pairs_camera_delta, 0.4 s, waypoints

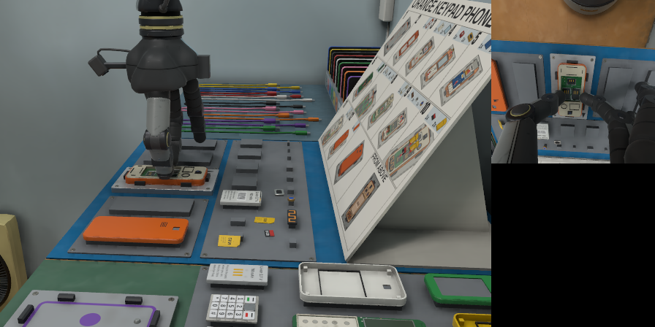R -114 -8 745, 0 94 33, 6 -33 94, 25, tips 0 -26 175, 30 112 166, 0 22 176, -30 113 167. Camera 293, 0 -94 -35

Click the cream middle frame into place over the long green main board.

position x=+0 y=+6 z=+1 rotation rx=+0.7 ry=+0.0 rz=+0.0 grip=+7 thumb thumb_x=+0 thumb_y=-2 thumb_z=+1 index index_x=+0 index_y=+12 index_z=-9 middle middle_x=+0 middle_y=+5 middle_z=+2 ring ring_x=+0 ring_y=+12 ring_z=-10
